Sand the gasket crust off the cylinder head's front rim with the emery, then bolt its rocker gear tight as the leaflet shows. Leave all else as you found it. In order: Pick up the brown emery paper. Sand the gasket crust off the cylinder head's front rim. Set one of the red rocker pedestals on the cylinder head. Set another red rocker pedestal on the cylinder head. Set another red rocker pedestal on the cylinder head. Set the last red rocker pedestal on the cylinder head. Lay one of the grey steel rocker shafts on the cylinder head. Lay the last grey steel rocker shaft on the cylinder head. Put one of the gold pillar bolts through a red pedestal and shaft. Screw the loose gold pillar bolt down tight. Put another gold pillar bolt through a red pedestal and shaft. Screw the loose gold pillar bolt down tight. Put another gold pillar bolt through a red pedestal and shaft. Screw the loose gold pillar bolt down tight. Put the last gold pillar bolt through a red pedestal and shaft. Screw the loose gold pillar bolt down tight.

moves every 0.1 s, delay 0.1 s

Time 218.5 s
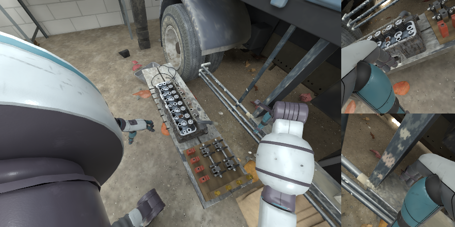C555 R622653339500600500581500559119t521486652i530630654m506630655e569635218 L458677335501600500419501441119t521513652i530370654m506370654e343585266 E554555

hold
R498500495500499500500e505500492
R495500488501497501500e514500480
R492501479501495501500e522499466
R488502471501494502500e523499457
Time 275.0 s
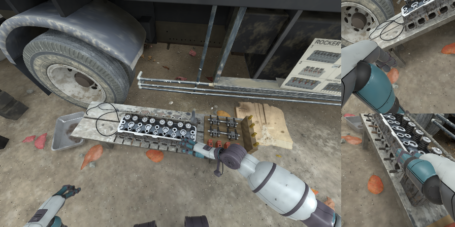C554 R533692306482598488436498577034t573628592i537677619m505687627e635617211 L390671251500600501508501400119t521513652i530370654m506370654e390579116 E494555

R474503503
R478503502
R483504501m500495506
R489504500
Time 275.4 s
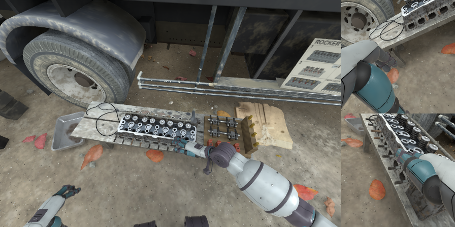C554 R522692307482598488436498577034t573628592i537677619m507687628e627624213 L390671251500600501508501400119t521513652i530370654m506370654e390579116 E494555

Rm499496505
Rm499497504
hold
Rm499497503
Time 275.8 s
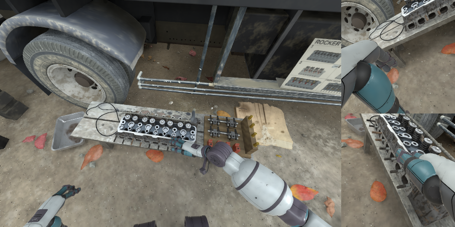C554 R520692308482598488436498577034t573628592i537677619m507688627e625626213 L390671251500600501508501400119t521513652i530370654m506370654e390579116 E494555

R500503501m498497503
R501503504
R501502507
R502502509
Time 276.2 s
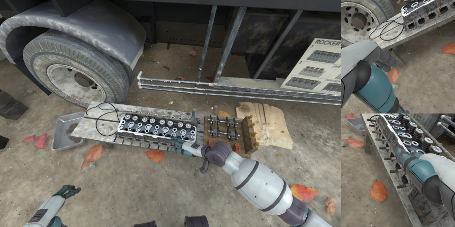C554 R520692308483598487436499577035t573628592i537677619m507689626e625626214 L390671251500600501508501400119t521513652i530370654m506370654e390579116 E494555

R502502509
R502502509
R502502509m496497503
R502502510
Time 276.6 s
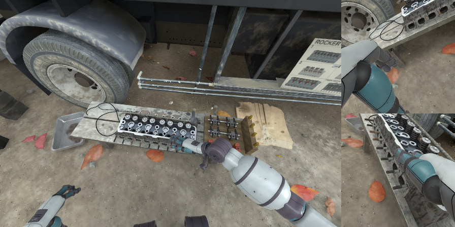C554 R520692312483598487435499576034t573628592i537677619m510688627e625626217 L390671251500600501508501400119t521513652i530370654m506370654e390579116 E494555

R502502510m494498502
R502502509
R502502509
R502502508m497498503
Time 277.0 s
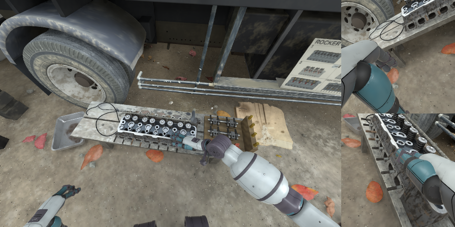C554 R521692316483598487436499576035t573628592i537677619m506689626e624626220 L390671251500600501508501400119t521513652i530370654m506370654e390579116 E494555

R502502508
R502502509m498497503
R501502509m499497502
R501502508m499496503
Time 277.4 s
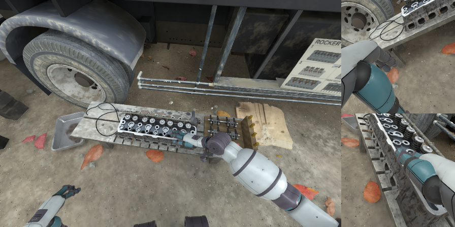C554 R522692319483598486436500577035t573628592i537677619m505690626e624626223 L390671251500600501508501400119t521513652i530370654m506370654e390579116 E494555

R501502506m498498502
R501502503
hold
hold
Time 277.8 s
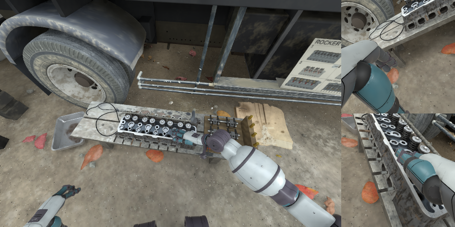C554 R522692322483598486436500576035t573628592i537677619m505689626e623626225 L390671251500600501508501400119t521513652i530370654m506370654e390579116 E494555

R500501500m499498503
R500499500
R500497500
R500496500m500498502
R500495500
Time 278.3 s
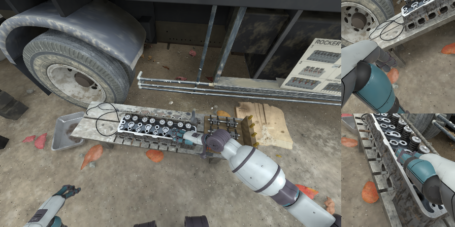C554 R522691322484598486436500577035t573628592i537677619m505689627e623626225 L390671251500600501508501400119t521513652i530370654m506370654e390579116 E494555

R500493500m501500499
R500490500m501502498
R500486500m501502498
R500480500
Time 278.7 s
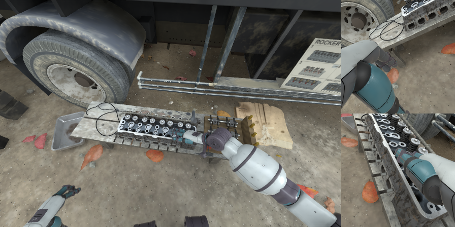C554 R522688322484598485436501577034t573628592i537677619m506688627e624626226 L390671251500600501508501400119t521513652i530370654m506370654e390579116 E494555

R500473500
R500465500
R500461500
R499461500
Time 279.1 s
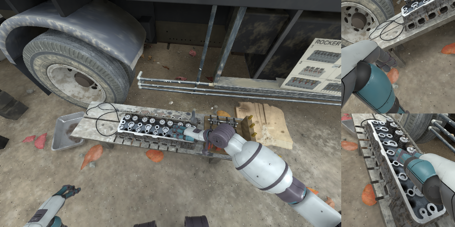C554 R522677322484598485436501577035t573628592i537677619m506689626e627624227 L390671251500600501508501400119t521513652i530370654m506370654e390579116 E494555

R499466500
R500479500
R500492500
R500500500
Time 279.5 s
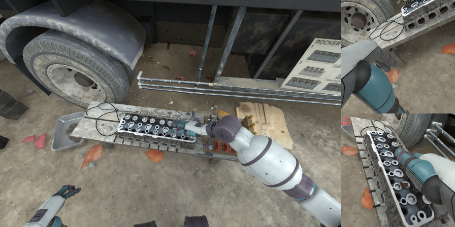C554 R522663322484598485436501577035t573628592i537677619m506689626e629621231 L390671251500600501508501400119t521513652i530370654m506370654e390579116 E494555

hold
hold
R500500500
Rt503498501i500498502
Rt522477514i499488513m501492507
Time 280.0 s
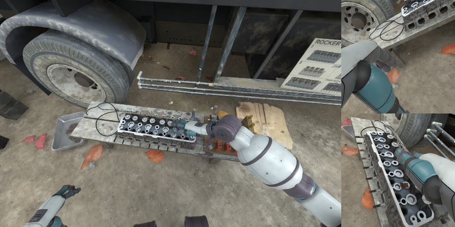C554 R522663322484598485436501577035t573628592i537677619m506689626e629621231 L390671251500600501508501400119t521513652i530370654m506370654e390579116 E494555

Rt526443537i498474524m502476519
Rt501408554i497462528m503457525
Rt449389550i497464522m502456520
Rt430410529m501469511
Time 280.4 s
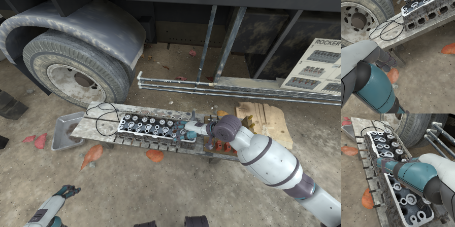C554 R522663322484598485436501577061t598579624i536654641m508666644e629621231 L390671251500600501508501400119t521513652i530370654m506370654e390579116 E494555

Rt446448508i499489505m500481503
Rt474475497
Rt488490497
R502500500500502499500t492502499i500492501m500495500
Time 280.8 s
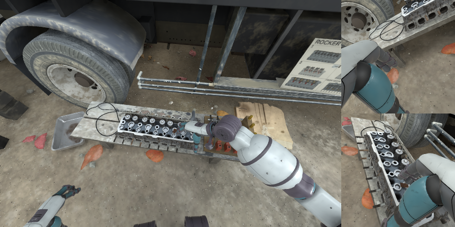C554 R522663322484598485436501577119t530491654i534631653m509632654e629621231 L390671251500600501508501400119t521513652i530370654m506370654e390579116 E494555

R505500501500504499500t494509500i500490501m500493500
R509500502501507498500t497512500i500489500m500490500
R512500503501510497500t499511500i500491500m500489500
R516499504501513497500t500511500i500490500m500489500
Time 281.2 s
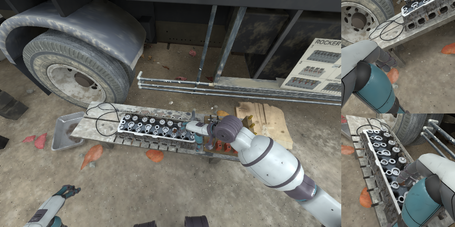C554 R524663322485598486440502580105t522497653i533620655m509624654e629621229 L390671251500600501508501400119t521513652i530370654m506370654e390579116 E494555

R518499505502516496500t500511500i500489500m500489500
R520500505502517496500t500511500i500489500m500489500
R520501505502517496500t500506500i500490500m500489500
R520500505502517495500t500505500i500495500m500495500
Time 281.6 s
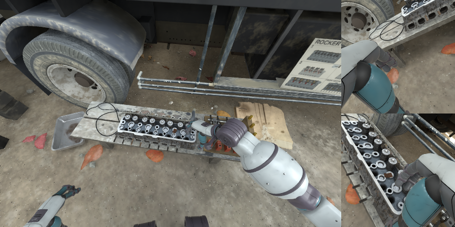C554 R532663324487599491459503591078t522510653i533607655m509610654e628623222 L390671251500600501508501400119t521513652i530370654m506370654e390579116 E494555

R520500505502517495500t500504500i500496500m500495500
R520500505502517495500t500502500i500499500m500499500
R520500505502518495500t500511500i500494500m500494500
R518502504501518495500t500501500i500499500m500498500
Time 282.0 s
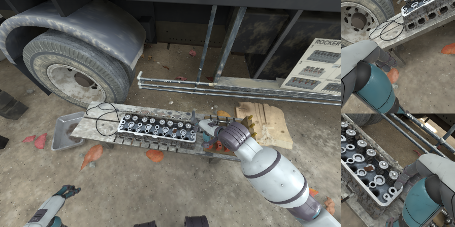C554 R541663327491599496483503598067t521515653i533601655m509603654e623627215 L390671251500600501508501400119t521513652i530370654m506370654e390579116 E494555

R518503504501517494500t500506500i500497500m500497500
R518505505502516494500t500496500i500503500m501500500
R517509505502516495500i500502500
R520518504501512496500
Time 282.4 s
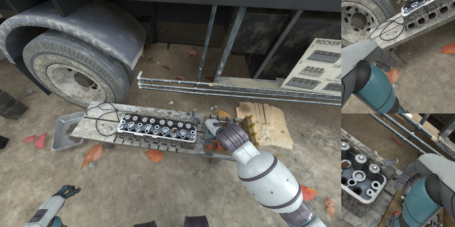C554 R549664328497600499508501600059t522520653i533598655m509600654e616632211 L390671251500600501508501400119t521513652i530370654m506370654e390579116 E494555

R524529504
R525536504
R521535502
R514529501e505496491
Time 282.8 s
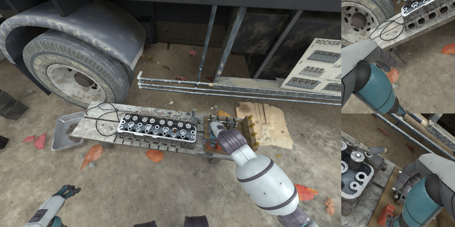C554 R558675330500600499518501598063t521516653i533600655m510600654e614632206 L390671251500600501508501400119t521513652i530370654m506370654e390579116 E494555

R509520500e503497495
R506512500e502499496
R503506500e500500498
Re500500499
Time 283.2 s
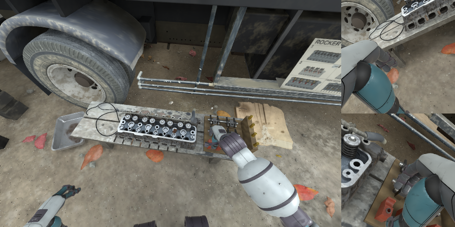C554 R563685330500600500518500598063t521516653i533600655m510600654e616631204 L390671251500600501508501400119t521513652i530370654m506370654e390579116 E494555

R499500500500501500500
hold
hold
R500506501t500501500
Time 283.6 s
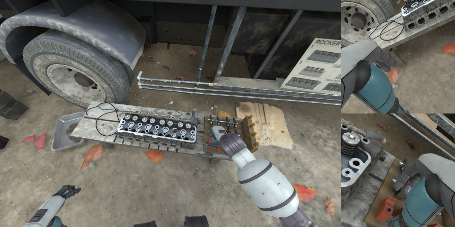C554 R563685330500600500519500598063t521516653i533600655m510600654e615631203 L390671251500600501508501400119t521513652i530370654m506370654e390579116 E494555

R500513501t500506500i500497500m499497500
R499520501t500502500i500499500m499499500
R499522501501500500500t500504500i500498500m500498500
R499519500t500499500i500499500m500499500
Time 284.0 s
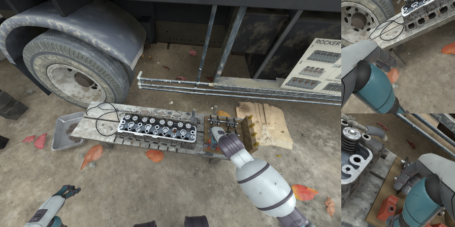C554 R563690331500600499519500598058t522520653i533598655m509599654e613632203 L390671251500600501508501400119t521513652i530370654m506370654e390579116 E494555

R499514500
hold
R500502500
R500500500
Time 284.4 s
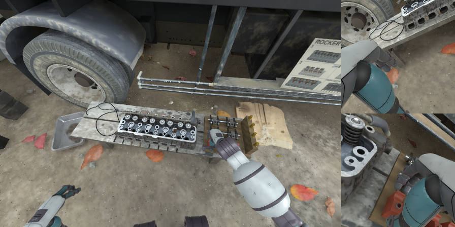C554 R562696331500600500519500598058t521519653i533598655m509598654e611633202 L390671251500600501508501400119t521513652i530370654m506370654e390579116 E494555

Rt500503500i500496500m500497500
Rt500507500i500493500m500493500
Rt500510500i500490500m500490500
Rt500509500i500495500m500495500
